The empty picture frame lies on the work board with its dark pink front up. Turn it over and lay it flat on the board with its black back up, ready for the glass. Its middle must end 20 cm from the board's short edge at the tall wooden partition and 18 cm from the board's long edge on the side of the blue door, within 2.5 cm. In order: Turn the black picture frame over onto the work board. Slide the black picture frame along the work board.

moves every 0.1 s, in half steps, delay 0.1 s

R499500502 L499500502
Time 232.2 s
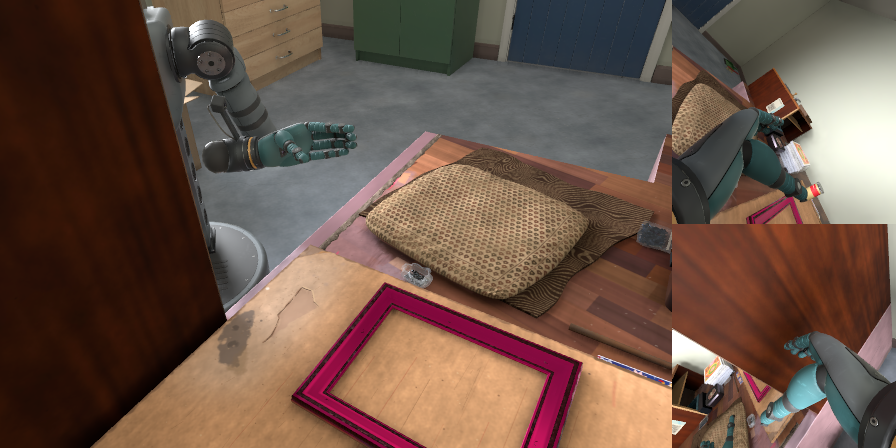C537 R405558405593536502498511401096t515488623i521606624m504606625r487607622l472604602e297555424 L489595436571486431431503428096t515512623i521394624m504394625r487393622l472396602e450632507

E509498
E532493
E565486
E598479
E622474
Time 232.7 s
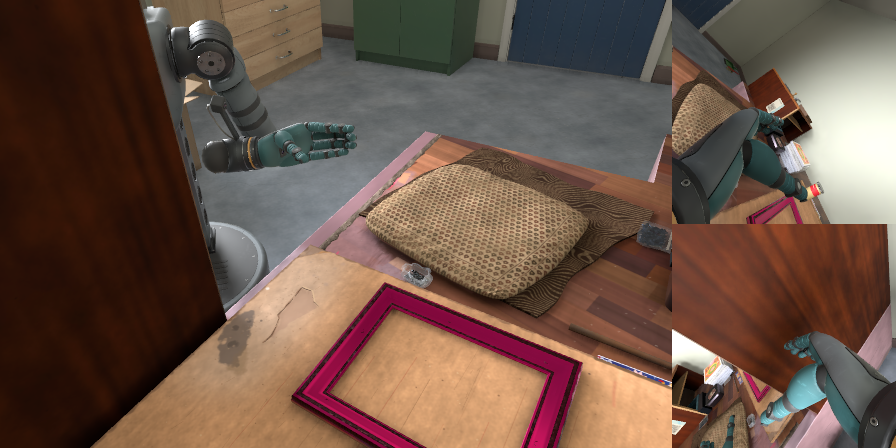C537 R405558405593536502498511401096t515488623i521606624m504606625r487607622l472604602e296555424 L489595436571486431431503428096t515512623i521394624m504394625r487393622l472396602e450632507

E635472
E633472
E617475
E589481
E553489
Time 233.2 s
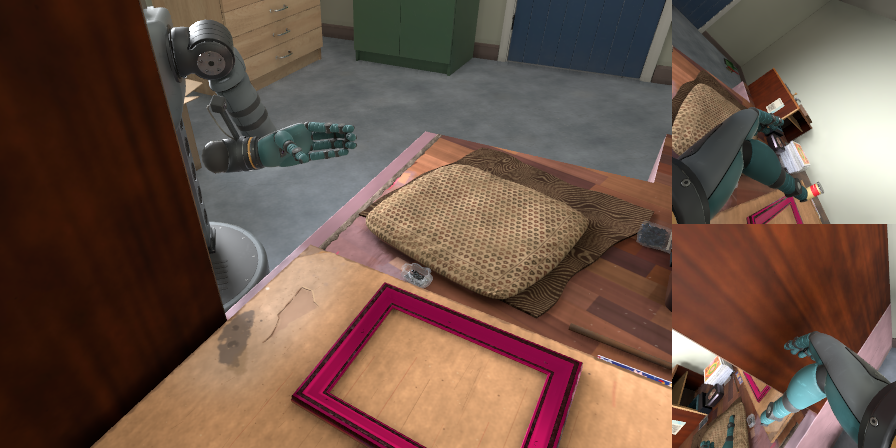C537 R405558405593536502498511401096t515488623i521606624m504606625r487607622l472604602e296555424 L489595436571486431431503428096t515512623i521394624m504394625r487393622l472396602e450632507

hold
hold
hold
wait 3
E498499
E482498
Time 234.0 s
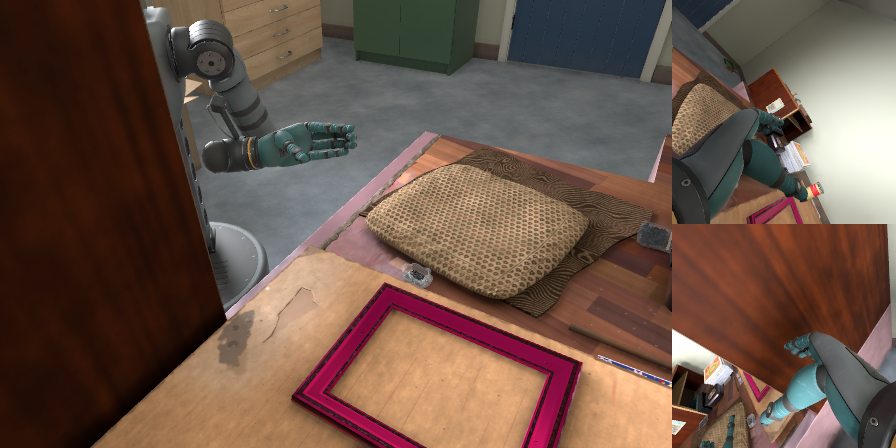C537 R405558405593536502498511401096t515488623i521606624m504606625r487607622l472604602e296555424 L489595436571486431431503428096t515512623i521394624m504394625r487393622l472396602e450632507

E453495
E420492
E393489
E382488
E387488
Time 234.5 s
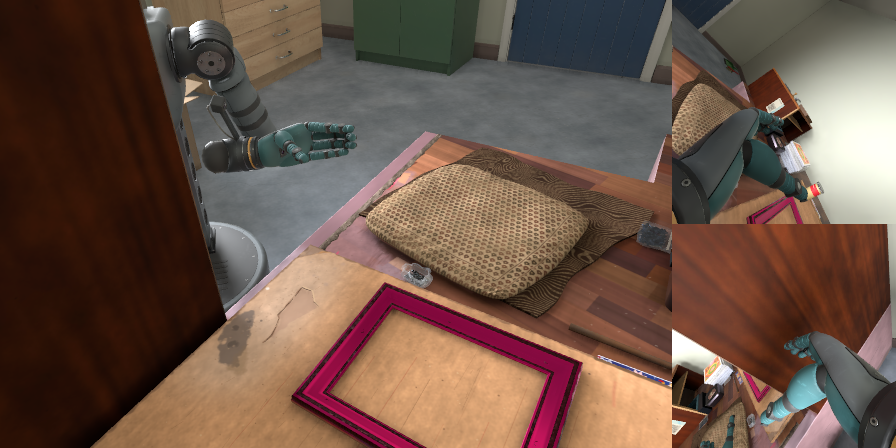C537 R405558405593536502498511401096t515488623i521606624m504606625r487607622l472604602e296555424 L489595436571486431431503428096t515512623i521394624m504394625r487393622l472396602e450632507

E411491
E445494
hold
hold
hold
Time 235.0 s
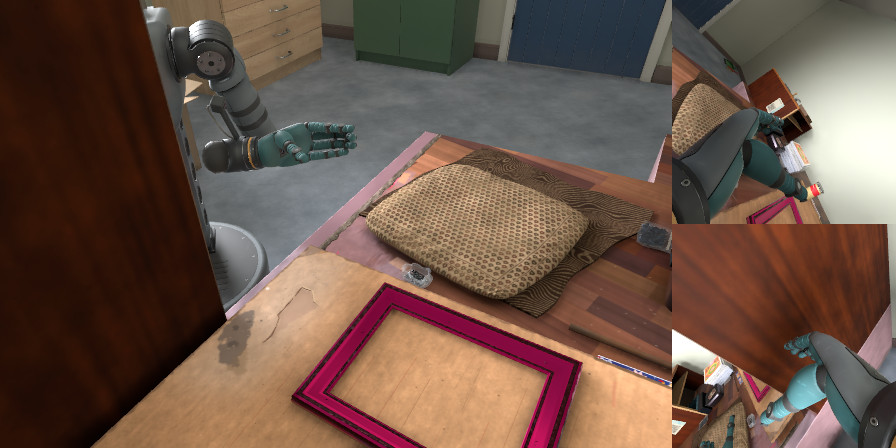C537 R405558405593536502498511401096t515488623i521606624m504606625r487607622l472604602e296555424 L489595436571486431431503428096t515512623i521394624m504394625r487393622l472396602e450632507

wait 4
Lr500502500
Li501500500m501500500r500520501l501508504
Li502500500r501551487l503537506
Li502500500m502500500r502562457l507561486
Lr502540448l506552460
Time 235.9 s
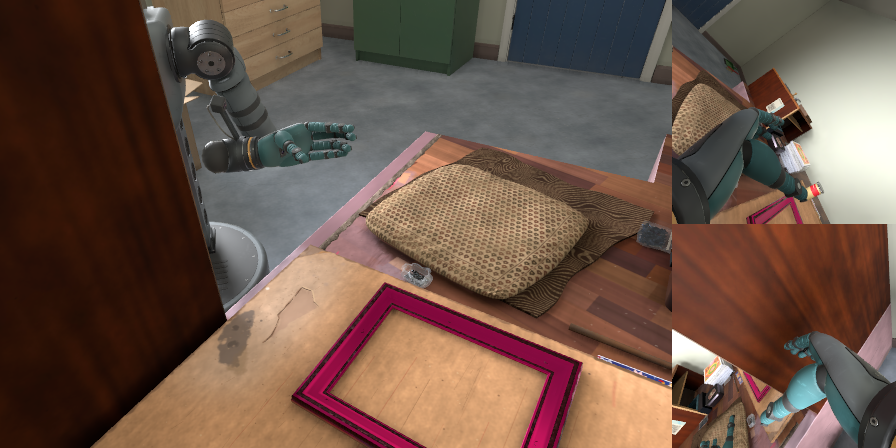C537 R405558405593536502498511401096t515488623i521606624m504606625r487607622l472604602e296555424 L489595436571486431431503428096t515512623i522395624m505394625r488419621l473410608e450632507

Lr502514464l504525456
Lr501501487
hold
L502498499t500498501i500506501m500503500r500499496l500499495
L499498486502508493500t500492501i500511501m500508500
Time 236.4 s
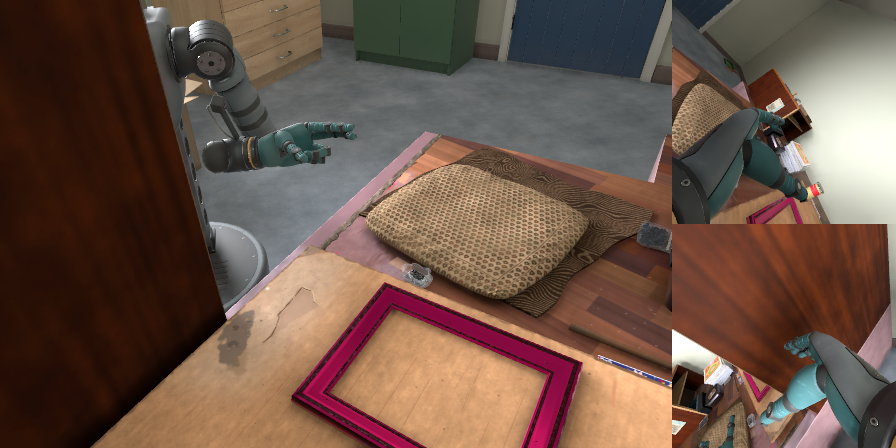C537 R405558405593536502498511401096t515488623i521606624m504606625r487607622l472604602e296555424 L489595436571486431431503428096t515512623i523394624m506394625r490460569l479462563e450632507

L494498471503516485500t500489501i501514501m500512500
L493498459504520479500t500488501i501512500m500512500
L489496452507524477500t500488500i500504500m500512500
L487496449507526477500t500495500i500504500m500505500
L484498449507526477500t500495500m500504500
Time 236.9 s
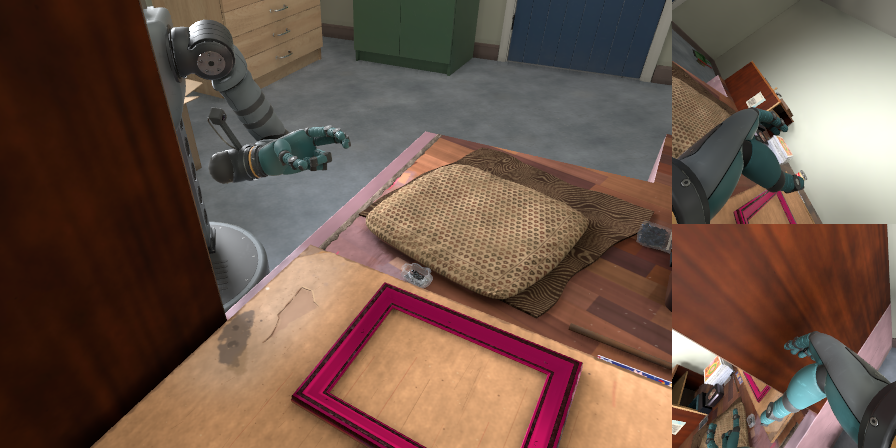C537 R405558405593536502498511401096t515488623i521606624m504606625r487607622l472604602e296555424 L487594426558479421422516439072t515497625i524412626m506410625r490460566l478461560e457629508

L482502450507528477500t500492500i500505500m500504500r500500499
L480504450506530479500t500498500i500501500m500502500r500501500
L480504450506530479500t500494500i500503500m500504500r500500499
L480504450506528479500t500503500i500499500m500499500r500500501e540478486
L478508451508528481500e540478483
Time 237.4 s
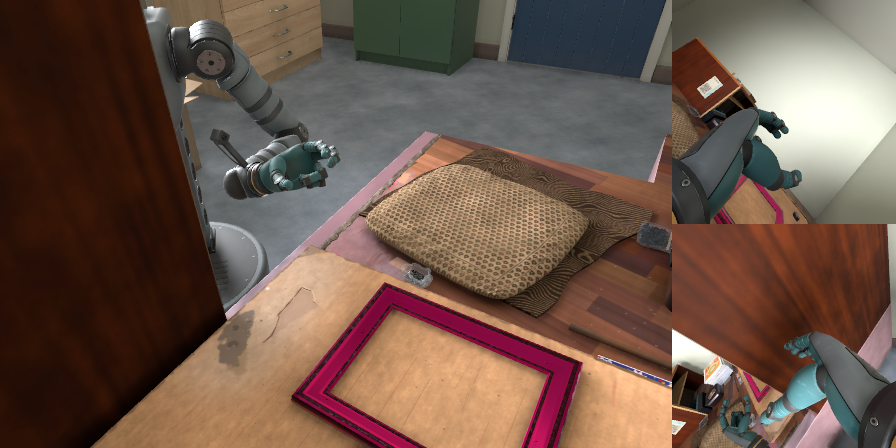C537 R405558405593536502498511401096t515488623i521606624m504606625r487607622l472604602e296555424 L481595411529475408415537463060t515490625i524415626m506415625r490460566l478461559e466625506

L475508451510530481500
L475510451510530481500
L477512452510530481500
L478514454512530483500
L476514455513530484500
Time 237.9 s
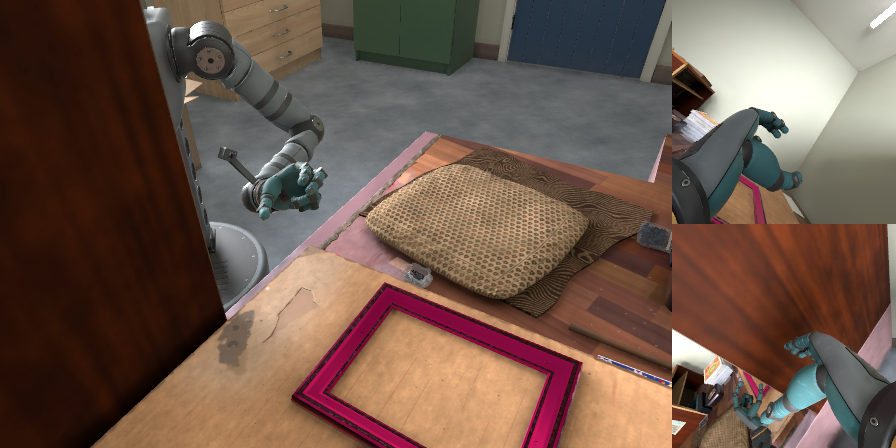C537 R405558405593536502498511401096t515488623i521606624m504606625r487607622l472604602e296555424 L473598396498480402417555491064t515493625i524414626m506414625r490460566l478461559e476619501

L478516454516528485500
L481518454516528485500
L482520455517528483500
L485520456520526484500
L489522458521524485500
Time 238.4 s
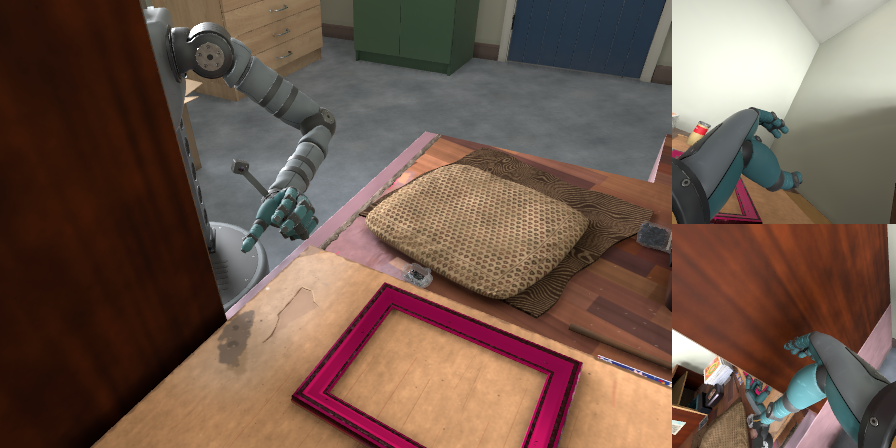C537 R405558405593536502498511401096t515488623i521606624m504606625r487607622l472604602e296555424 L466604383469497405428566522064t515493625i524414626m506414625r490460566l478461559e483613494

L492522458524524485500
L496524460527522486500
L501524460528518487500
L505524462530514489500
L509524464532512489500
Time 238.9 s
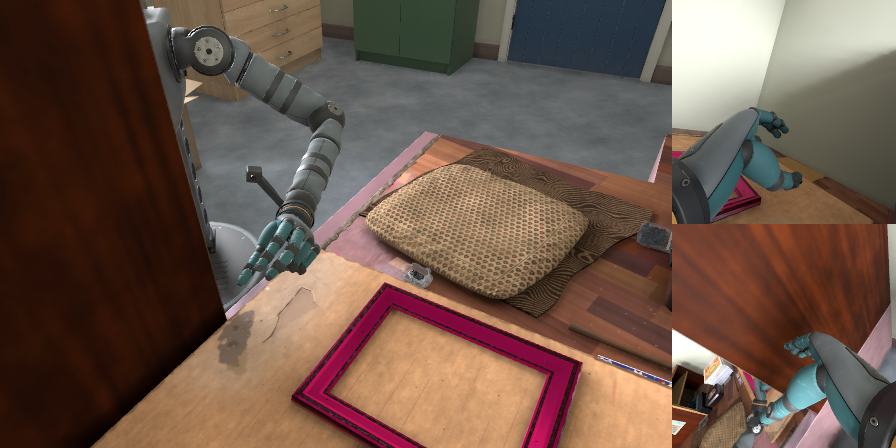C537 R405558405593536502498511401096t515488623i521606624m504606625r487607622l472604602e296555424 L464612371450524417445566552064t515493625i524414626m506414625r490460566l478461559e488607486

L515524467532508489500
L514520470531506490500e484518474
L515520475532504492500e469540474
L526526479535498489500e472528469
L530526480535494489500
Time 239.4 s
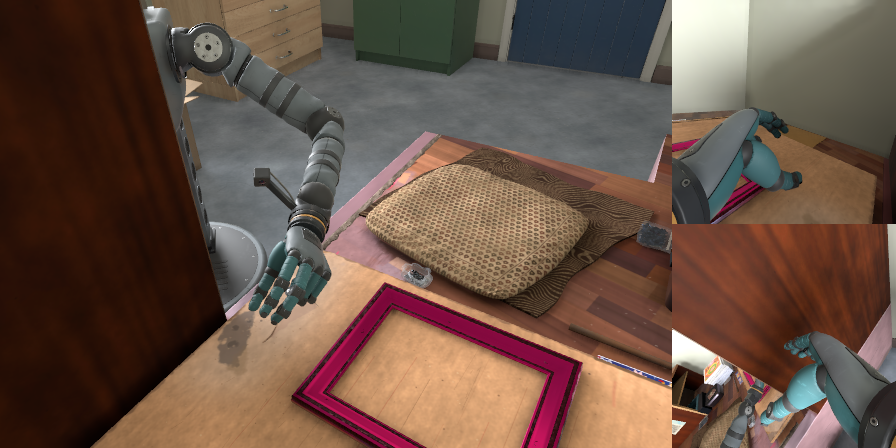C537 R405558405593536502498511401096t515488623i521606624m504606625r487607622l472604602e296555424 L467619362447552433456551574064t515493625i524414626m506414625r490460566l478461559e486608478

L529520484535494492500
L530518489535492492500
L528516493534488491500
L527514496532486492500
L528512500532486492500
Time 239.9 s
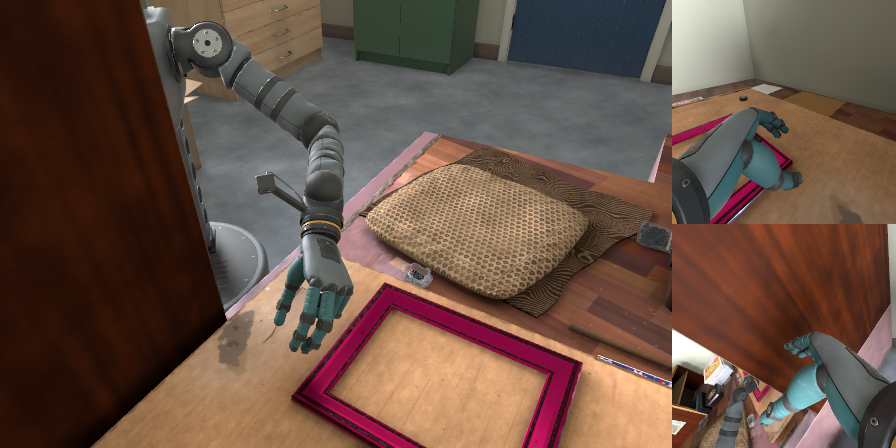C537 R405558405593536502498511401096t515488623i521606624m504606625r487607622l472604602e296555424 L476626359457576451453527584064t515493625i524414626m506414625r490460566l478461559e484606469

L527510504531484490500
L526510507531482490500
L526508510531482490500
L524506514528482490500
L524504517527480489500
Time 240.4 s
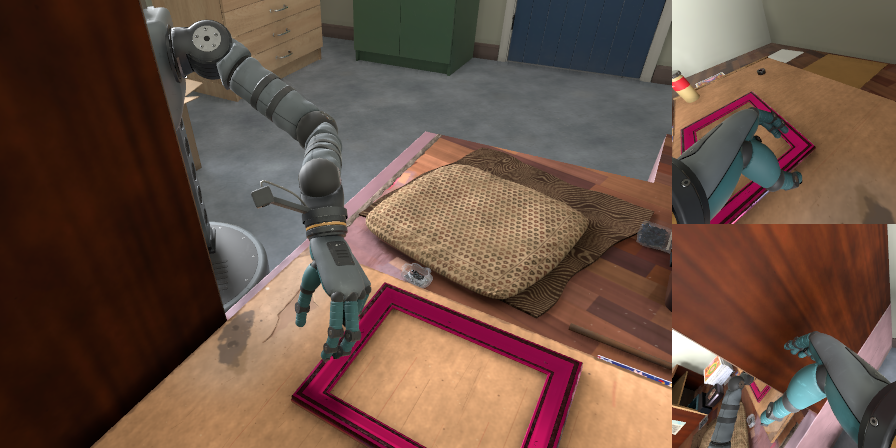C537 R405558405593536502498511401096t515488623i521606624m504606625r487607622l472604602e296555424 L485631360470591471441506581064t515493625i524414626m506414625r490460566l478461559e483601461

L524502520527480486500
L520502522527480486500
L519500523526480487500
L519498523521480488500
L516496523518482488500
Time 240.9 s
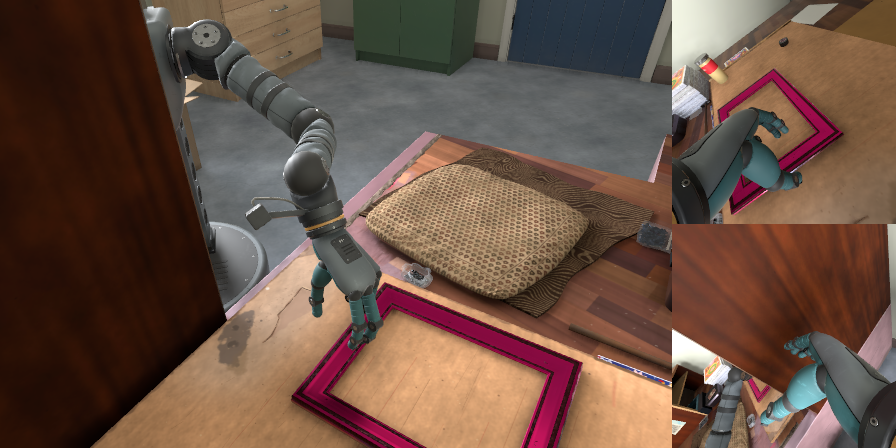C537 R405558405593536502498511401096t515488623i521606624m504606625r487607622l472604602e296555424 L492632366485598491426495567064t515493625i524414626m506414625r490460566l478461559e482597454

L512498521516484487500
L510498518514488489500
L504498512509492495500
L501496504503498497500
L500498503
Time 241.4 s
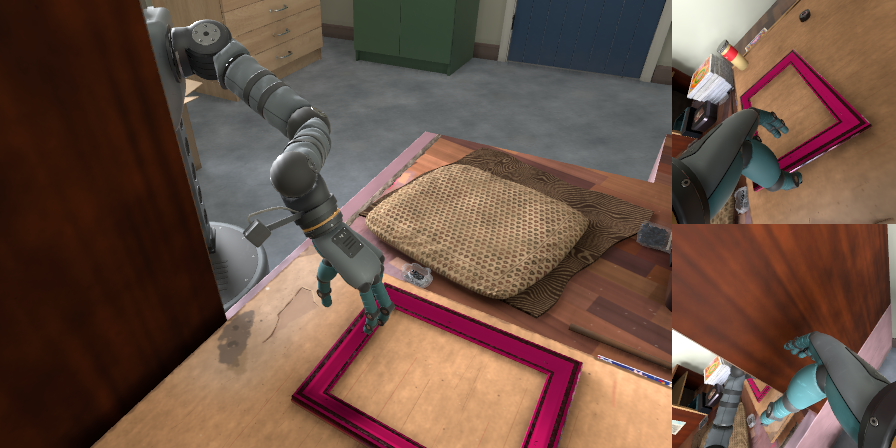C537 R405558405593536502498511401096t515488623i521606624m504606625r487607622l472604602e296555424 L496632372494600503417494556064t515493625i524414626m506414625r490460566l478461559e480595451

L500500503500500500500
Lt500499500m500501500
L500514500t500496500i500501500m500502500r500500499
L499534498t500499500m500501500
L499542498
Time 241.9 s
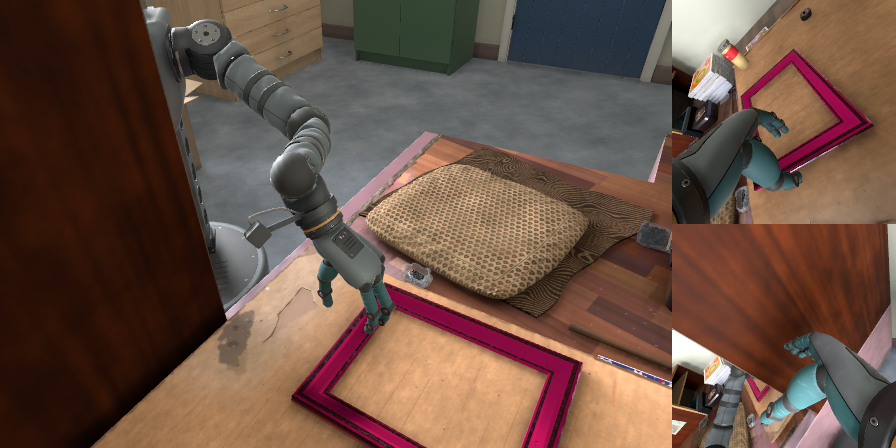C537 R405558405593536502498511401096t515488623i521606624m504606625r487607622l472604602e296555424 L496633372495600504417494556062t515492625i524414626m506414625r490460566l478461559e480595451

L500542500
L500536500
L498530501
L498524501
L500520503
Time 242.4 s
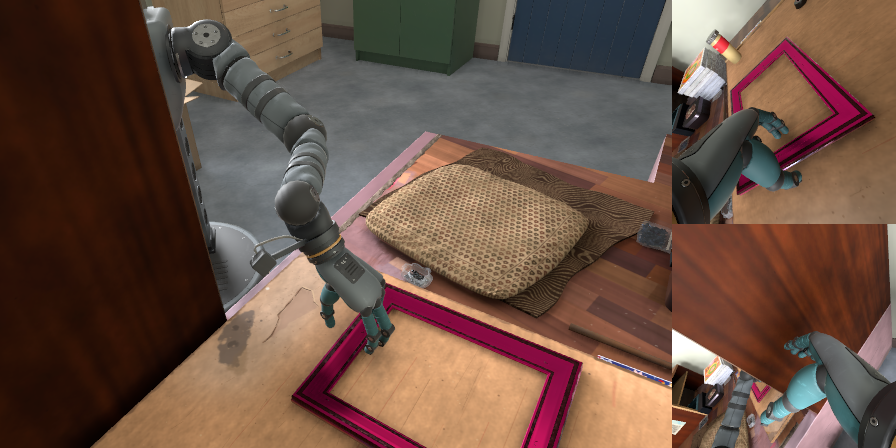C537 R405558405593536502498511401096t515488623i521606624m504606625r487607622l472604602e296555424 L496644371495600504417494556061t515491625i524415626m506415625r490460566l478461559e478599451

L500512503
L498502501
Li500499500
hold
Lt500499500i500501500m501501500
L498504501t500493500i500507500m500507500
L498506501t500489500i500512500m500512500
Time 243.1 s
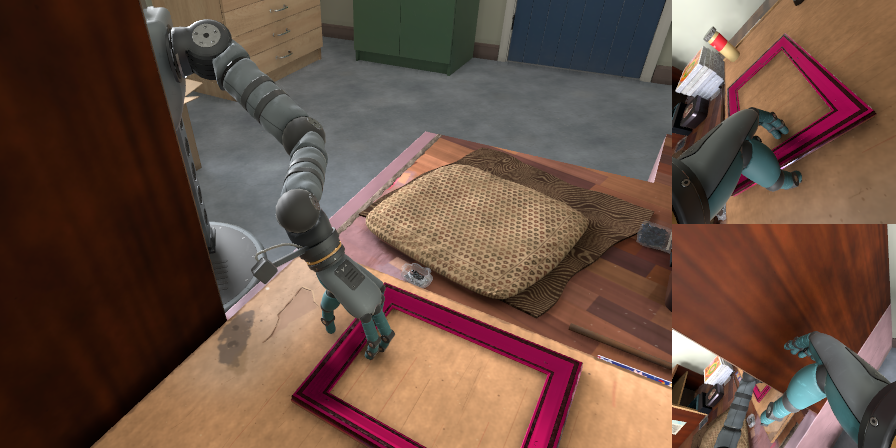C537 R405558405593536502498511401096t515488623i521606624m504606625r487607622l472604602e296555424 L496646371495600503417494556061t515491625i524415626m506415625r490460566l478461559e478600452

Lt500489500i500512500m500512500
Lt500490500i500512500m500512500
Lt500490500i500512500m500507500
Lt500502500i500506500m500499500
Lt500497499i500502499m500503499
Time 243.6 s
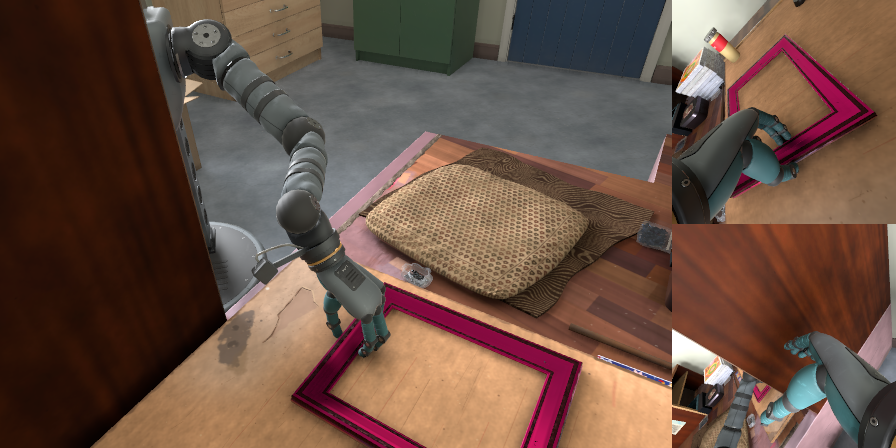C537 R405558405593536502498511401096t515488623i521606624m504606625r487607622l472604602e296555424 L496647371495600503417495556036t515479625i524429626m506429626r490460566l478461559e478600452

Lt500490497i499505498m500506498r500500499l500500499
Lt501483496i499508498m500509497r500500497l501500497
Lt501481496i499509498m500509497
Lr500500497l501499497
Li499509498r500500497
Lr500500497l500500498
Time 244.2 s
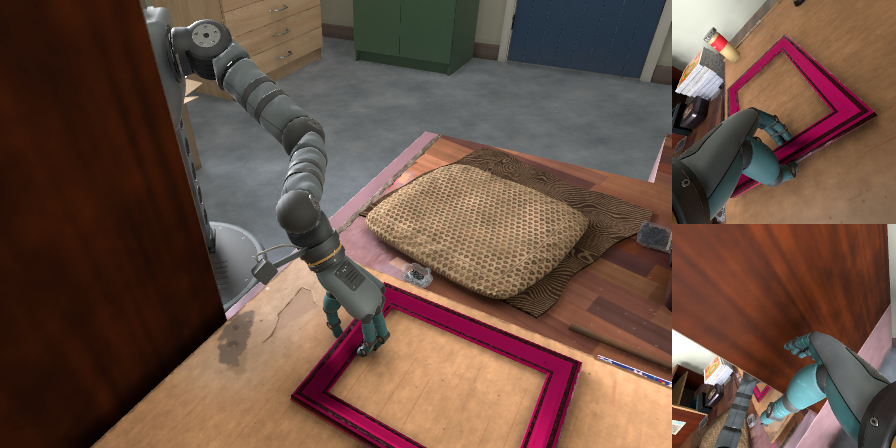C537 R405558405593536502498511401096t515488623i521606624m504606625r487607622l472604602e296555424 L496647371495600503417495556034t515478624i524429625m507430625r490460563l479460556e478600452

Lr500500497l500500498
hold
L500496503505500506500r500499497l500499498
L500484503510500512500
L500466503512498518500
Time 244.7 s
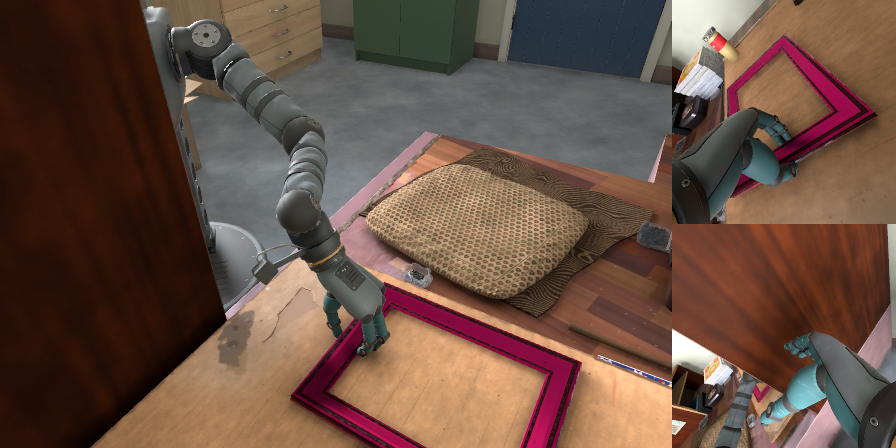C537 R405558405593536502498511401096t515488623i521606624m504606625r487607622l472604602e296555424 L496647371494600504417492556034t515479624i524430625m507430625r491460558l479460553e477600451

R500498503 L495452504515498524500t502482496r499499499l500499498
L484446513517494527500
L474444521518488529500
L466442525517484530500i499507499r500498499
L459440526516482529500
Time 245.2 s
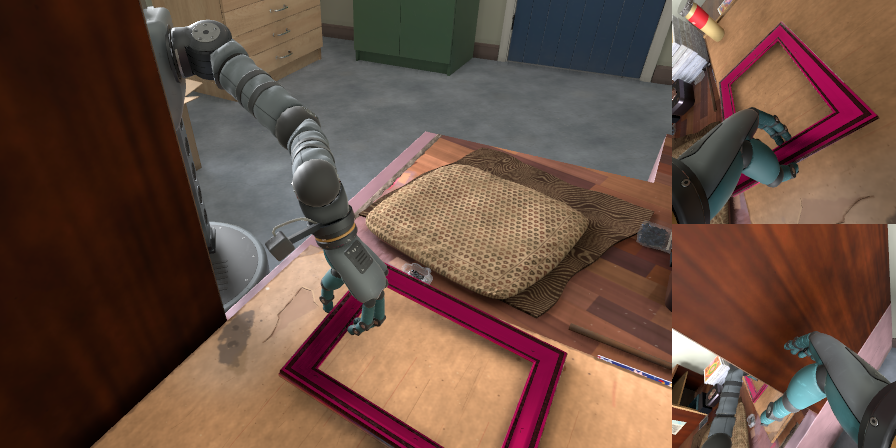C537 R405558405593536502498511401096t515488623i521606624m504606625r487607622l472604602e297555424 L492634374471594517419467549034t515480625i524431625m507430624r490458556l478458551e476591444

L453436525514480527500
L452434523513478528500
L458436518513476528500e494464487
L466440512511476527500e497456487
L472440510509474526500e505452493
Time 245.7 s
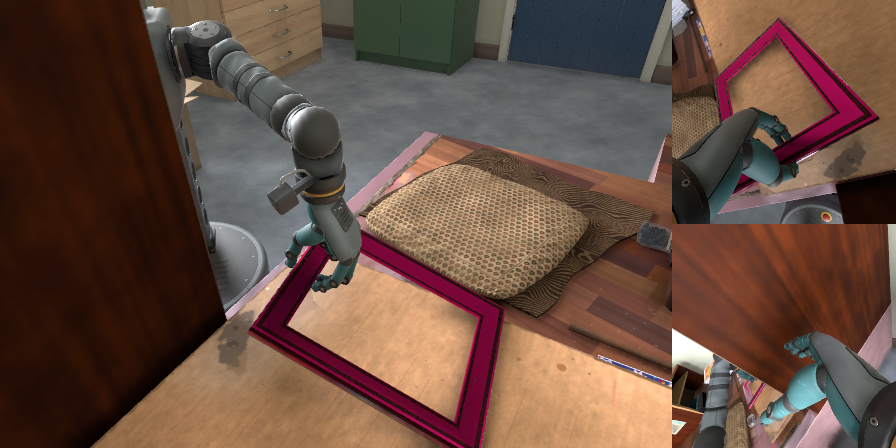C537 R405558405593536502498511401096t515488623i521606624m504606625r487607622l472604602e297555424 L480617380445581519424442528035t515480625i524430625m507430624r490457556l478458551e475583441

L475442507506472526500e510452500
L477446506505472525500e513454507
L478448505505474525500e509460508
L478450502503472526500e508468507
L480454501500472526500e509480508
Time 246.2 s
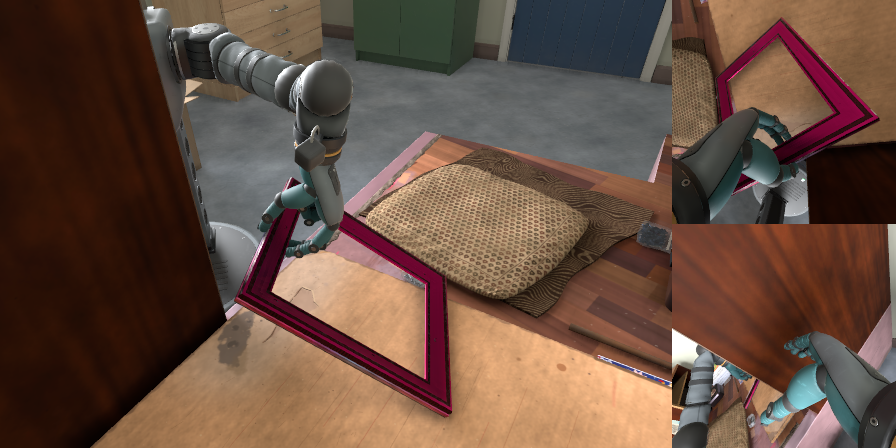C537 R405558405593536502498511401096t515488623i521606624m504606625r487607622l472604602e297555424 L472601380424565506435424506035t515480625i524430625m507430625r490457556l478458551e479571441

L483458498499472524500e508490507
Re500500500 L486460496498472523500e510490510
L488462492498472523500e509488511
L493464488495472522500e509490508
L499466483494470521500e508496509
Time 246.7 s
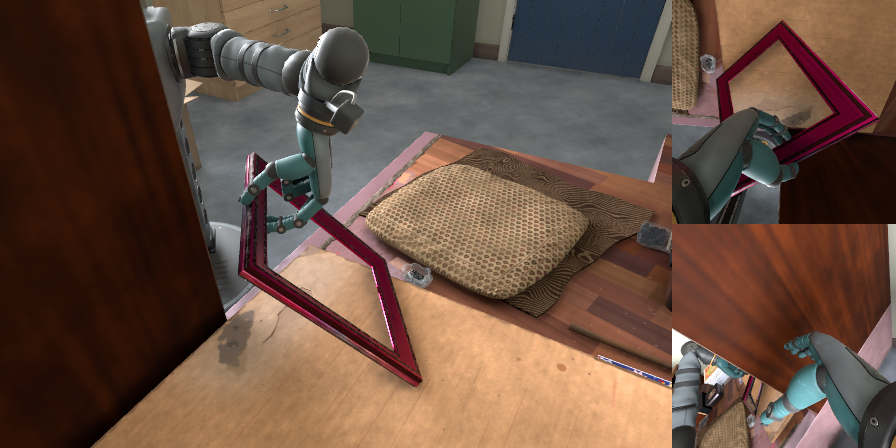C537 R405558405593536502498511401096t515488623i521606624m504606625r487607622l472604602e296554424 L468588378413547483454412491035t515480625i524430625m507430625r490457556l478458551e482567445

L505468481494470521500t503480495i499508498m499508498e505498506
L507468477491470520500
L507470474491470520500
L507472474490472519500
L507472471490472519500
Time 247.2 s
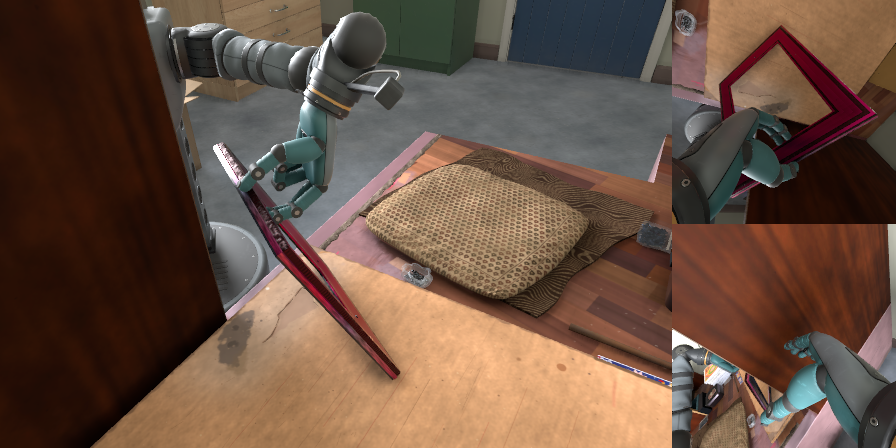C537 R405558405593536502498511401096t515488623i521606624m504606625r487607622l472604602e296555424 L469579370415528456475404487034t516479624i524429625m506429625r490457556l478458551e484567447

L507474471488470517500t501482496
L503476472485470517500
L504478473485472517500
L507480471483474517500
L509484467481480518500
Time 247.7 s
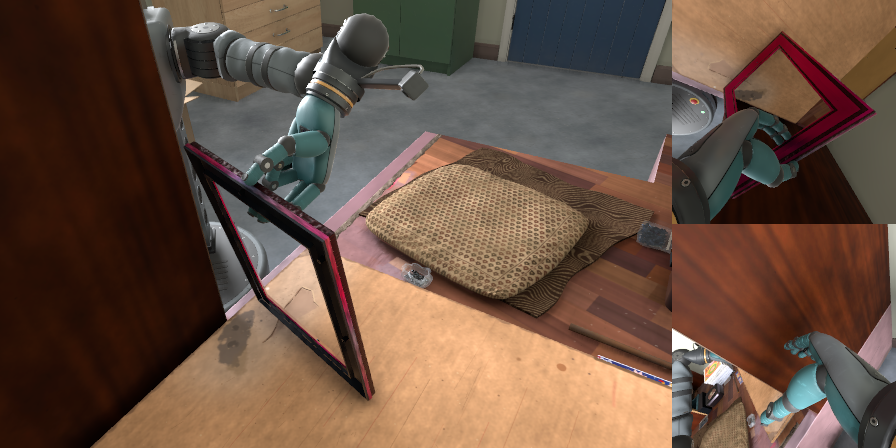C537 R405558405593536502498511401096t515488623i521606624m504606625r487607622l472604602e296555424 L472571361428508431495400494034t516478624i524429625m506429626r490457556l478458551e486571450

L511490463480488519500
L512496464478494518500
L513500469480498516500t501485496
L511502478481500515500t500487497i499508498m500508498
L505504491483500514500t500488498m500507498
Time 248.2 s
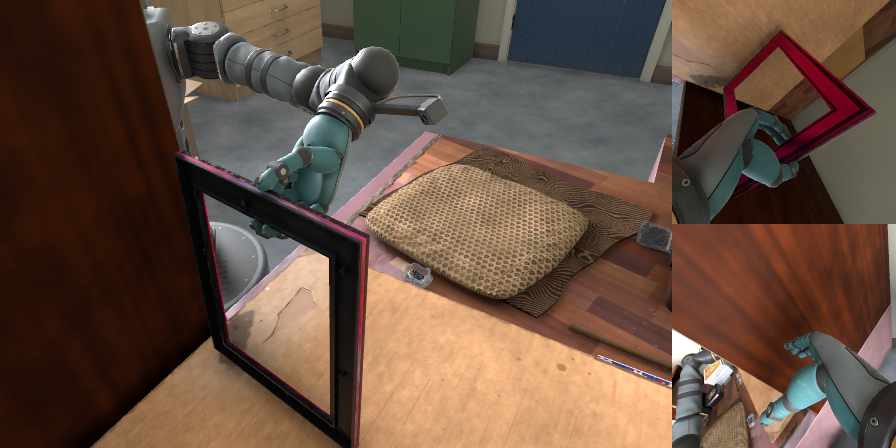C537 R405558405593536502498511401096t515488623i521606624m504606625r487607622l472604602e296555424 L476568350436482425512402514034t516478624i524429625m506429626r490457556l478458551e484576448

L512508511484496513500t500488498i499507499
L521516535485492510500m499508498
L530518553486494509500
L534518560489498509500t501489498m500507498
L538518562491500508500i500506499
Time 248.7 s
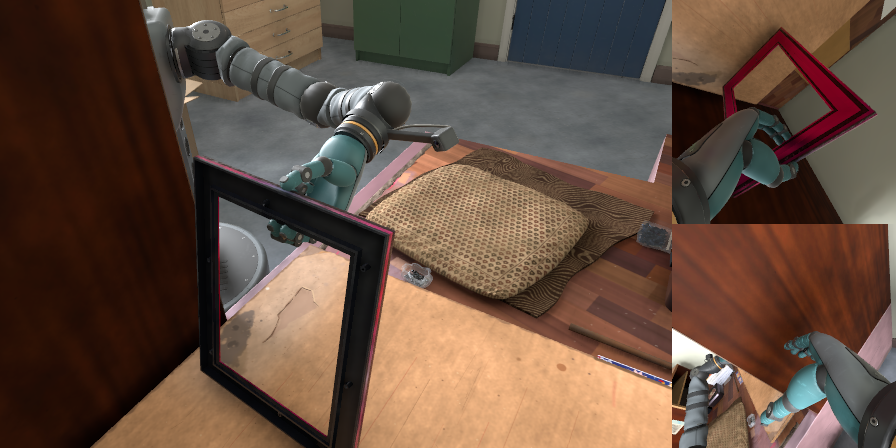C537 R405558405593536502498511401096t515488623i521606624m504606625r487607622l472604602e296555424 L482572355442464427522407528035t515479624i524429626m506429626r490457556l478458551e488586457

L538518562492500506500t501490498m500506498
L533518556494502505500t500490498
L528516547t500491499i499505499
L517508530497500500500
Lt500490498i499506499
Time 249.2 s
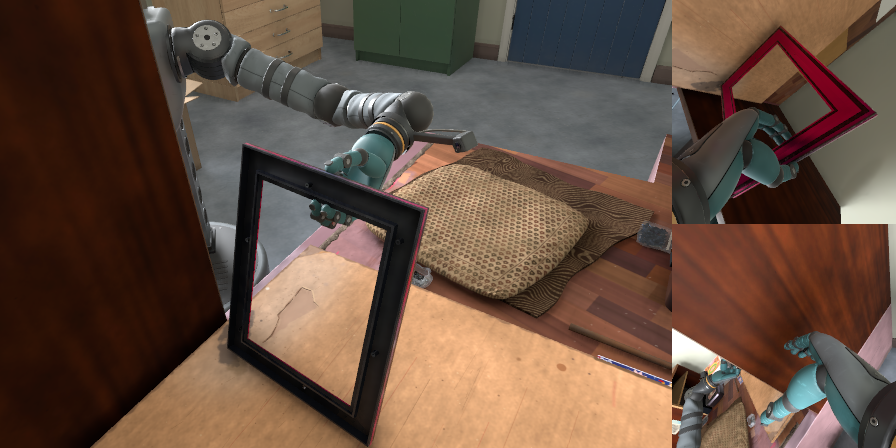C537 R405558405593536502498511401096t515488623i521606624m504606625r487607622l472604602e296555424 L492577371444457429527410534035t516479624i524429626m506429625r490457556l478458551e492592471

Li500505499m500505499
hold
hold
hold
L497498503t500489498i499506499m500507498
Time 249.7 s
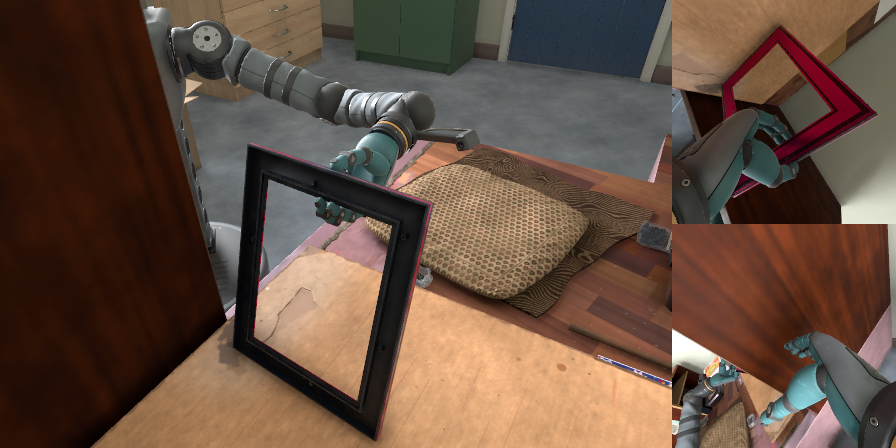C537 R405558405593536502498511401096t515488623i521606624m504606625r487607622l472604602e296555424 L493577372444456429527410534035t515479624i524429626m506429626r490457556l478458551e493592472

L495498504
hold
hold
L498494501t501491499i500505499m499505499
Lt500496500i500502500m500502500
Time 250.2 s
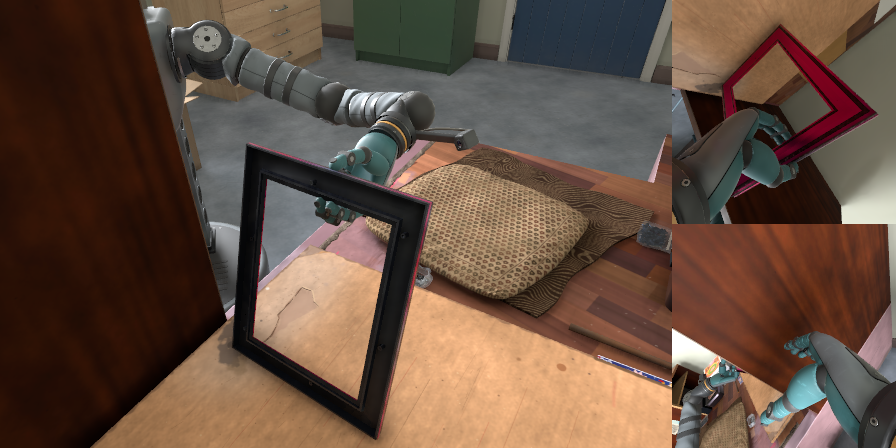C537 R405558405593536502498511401096t515488623i521606624m504606625r487607622l472604602e296555424 L492577372444456429527410535035t515479624i524429626m507429626r490457556l478458551e493592472

L497494503t500501500i500499500m500499500
L498494504500500500500
L502496509505502496500t500502500i500498500m500498500
L505500516511502491500t500502500i500498500m500498500
L513506526517500486500t500502500i500497500m500498500
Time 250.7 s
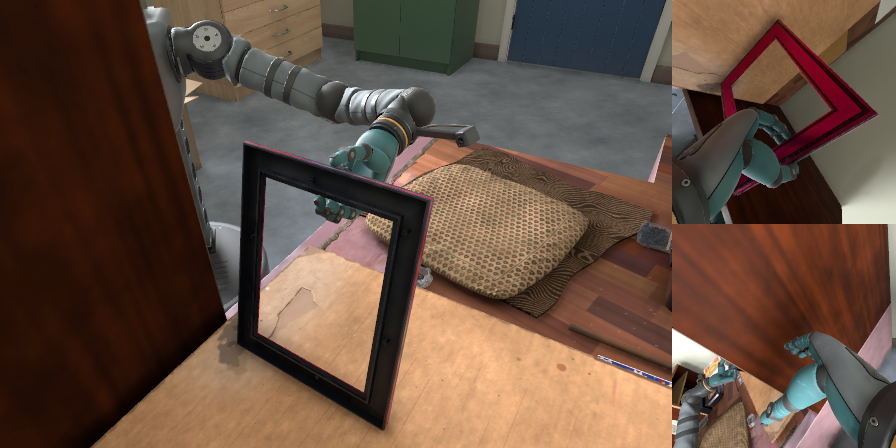C537 R405558405593536502498511401096t515488623i521606624m504606625r487607622l472604602e296555424 L493576373443458429526409533039t515481625i524427626m507426626r490457556l478458551e493591472

L518512535522502482500t500496500i500504500m500504500r500503510l501503509
L523518544525502480500t500489500i500511500m500511500
L526524548528502477500t500493500i500507500m500506500
L530532553528502477500t500493499i499503499m500504499r500500502l500500501
L534542555526502479500t501490498i499505499m499505498r500500498l500499498
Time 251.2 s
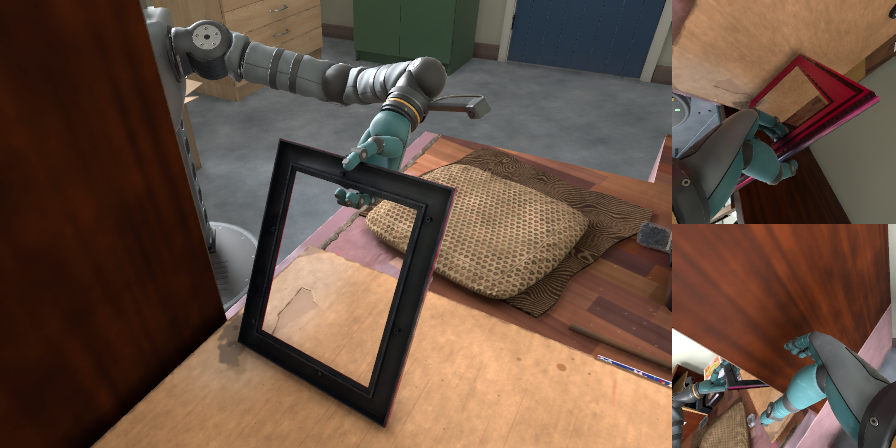C537 R405558405593536502498511401096t515488623i521606624m504606625r487607622l472604602e296555424 L498582383437484424510401512026t515474625i524434626m507433626r490460565l479461559e497584478

L534552555525502480500t501488497i499506498m499507497r500500497l501500497
L533556553522502482500m500505498r500500497l501500497
L529560549520502481500i500504499m500504498r500500497l501499498
L525564544523502481500t500496499m500504499l500500498
L522568539523500481500r500500497l500500498
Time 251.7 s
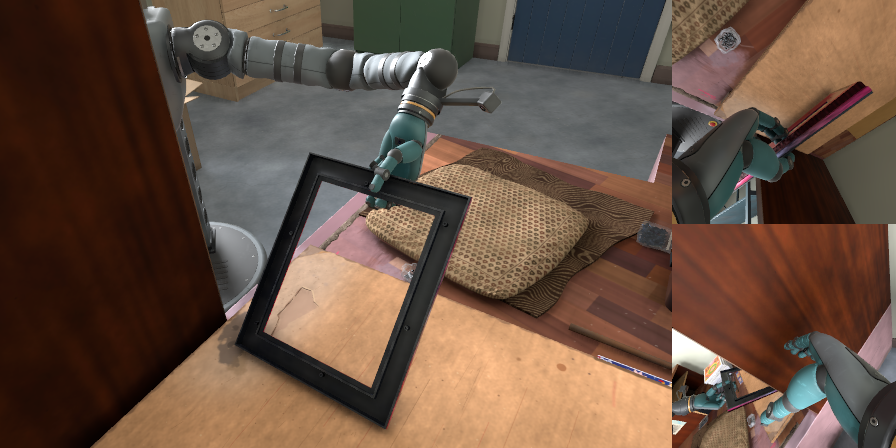C537 R405558405593536502498511401096t515488623i521606624m504606625r487607622l472604602e296555424 L508598397436514424491401490010t516464622i523439624m506438624r490460561l479461556e499580485

L519570536520500481500t500497500i500502500l500500498
L515572531520500481500r500499497l500499498
L516574529520500484500t500497500i499503500m500502500l500499498
L513574526519500485500
L513574523517498486500t500499500i500502500r500499499l500499499
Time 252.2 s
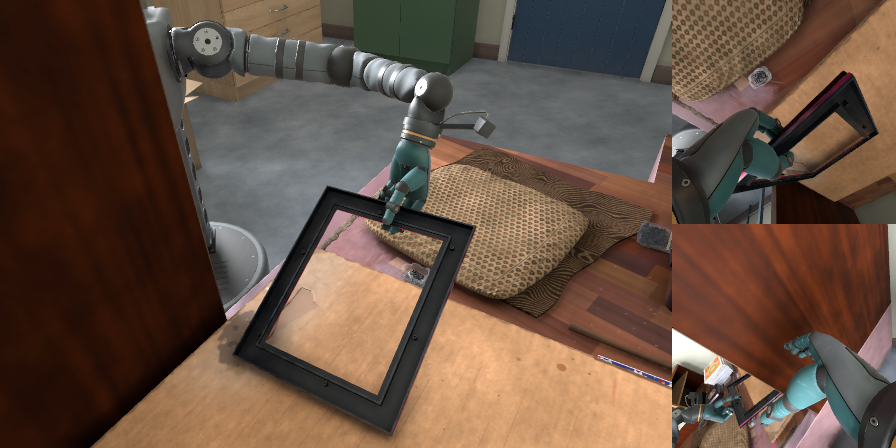C537 R405558405593536502498511401096t515488623i521606624m504606625r487607622l472604602e296555424 L514619407440539430474408470007t516462623i523440625m506441624r490459558l479460552e499580489

L511568520516498487500m500500501
L508560516511500488500t499500500i500501500r500499500
L504552515510500490500t500499500i500501500r500501500
L503544510509500492500t500499500i499500500m500500499l500501500
L501534507508500494500t500499499i499499499m500499499
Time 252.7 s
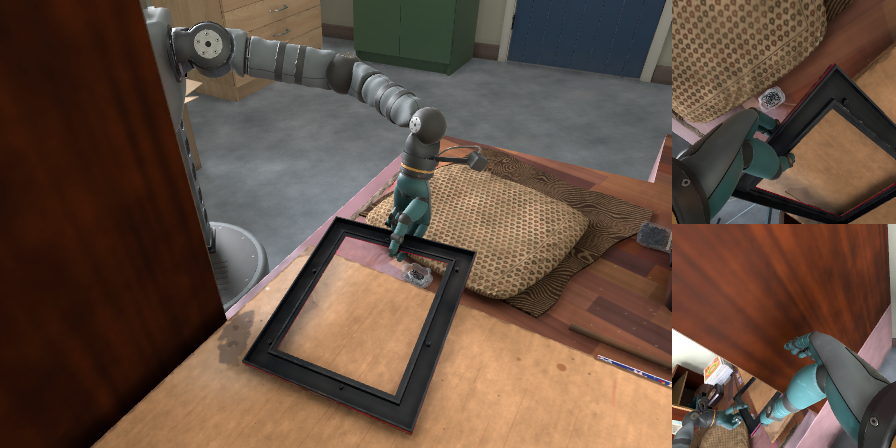C537 R405558405593536502498511401096t515488623i521606624m504606625r487607622l472604602e296555424 L517638412445554436465416459009t516465624i523440625m506441625r490458557l478459551e498583489

L501524504506498495500t500500499i500498499m500497499
L501516504505498496500t500500499i500498500m500497500
L500510503t500504500i500494501m500494501r500500502l501500501
L500506503502500496500t499513500i500487500m500488501r500501502
L500502503t499518501i500483500m500486501r500501507l501501505
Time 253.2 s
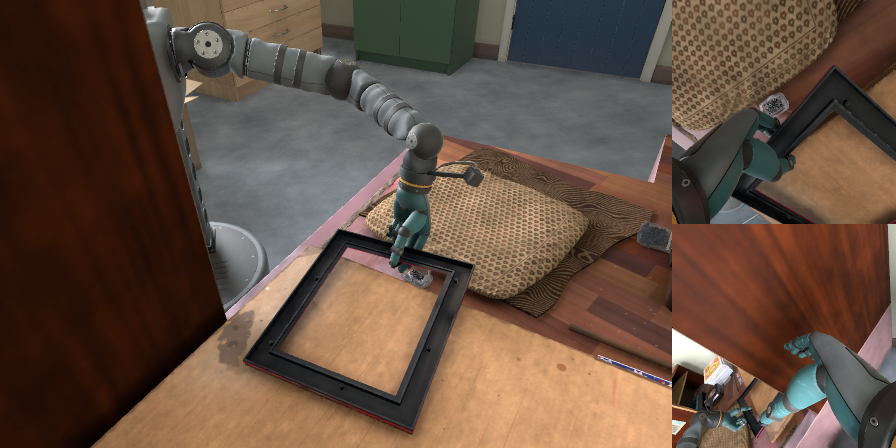C537 R405558405593536502498511401096t515488623i521606624m504606625r487607622l472604602e296555424 L518645413448559438462419455016t516468623i523436625m506437624r490459558l478460552e497586488

L501500504502500499500t499512500i501485499r500501505l500501504
L501500507502500499500t500505500i501491499m500495500r500501503
L503498510502500499500t500501500m500498500r500500502l500500502
L508498516503500497500i500504500l501501502
L512498521503500497500i500506501l500500502
